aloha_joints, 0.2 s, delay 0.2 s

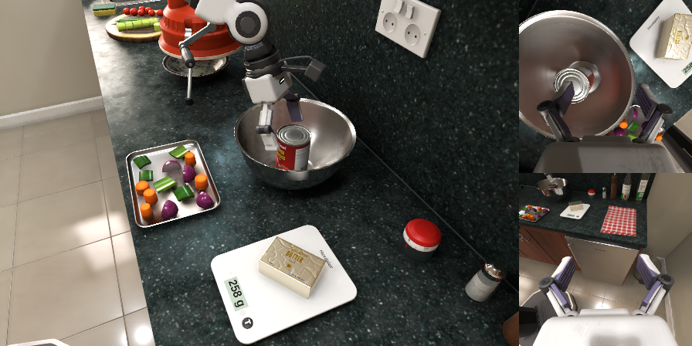R joints 157 49 116 47 -34 50, 546 -278 275, 48 80 -36, 87 -50 4, 96. L joints 140 48 73 -29 -42 151, 609 606 162, 36 -5 -93, -13 -99 0, 96. Torso joints 723. Camera 761 77 581, -27 67 -69, 93 36 0
[2.438, 0.841, 1.281, -0.500, -0.741, 2.641, 1.00, 2.734, 0.863, 2.018, 0.829, -0.593, 0.872, 1.00, 0.723]

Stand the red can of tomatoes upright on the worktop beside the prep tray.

[2.359, 0.924, 1.095, -0.431, -0.823, 2.470, 1.00, 2.732, 0.861, 2.016, 0.830, -0.594, 0.871, 1.00, 0.723]
